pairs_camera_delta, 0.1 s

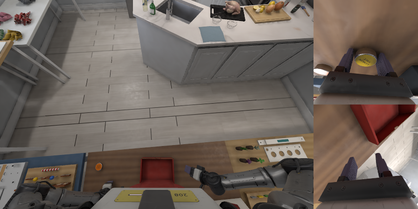R 218 429 685, -47 15 87, -81 -46 -36, 49. L -347 613 767, -17 36 92, -1 93 -36, 61. Base. Head 0 69. Camera 955, 0 -36 -93

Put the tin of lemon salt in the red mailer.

L: position x=+0 y=+0 z=+0 grip=-15 | base forward=+0 left=+0 turn_left=+0.0
